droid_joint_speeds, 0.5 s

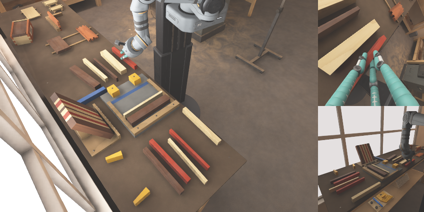R joints 12 100 70 112 69 -53 106, -105 -362 45, -69 -14 -71, -70 -14 70, 25. Torso joints 925. Base. Camera 916 -710 863, -54 32 -78, 51 86 0

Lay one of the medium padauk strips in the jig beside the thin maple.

[-0.20, 0.03, -0.55, 0.42, -0.07, 0.10, -0.20, 0.83, 0.000, 0.000, 0.000, 0.000]
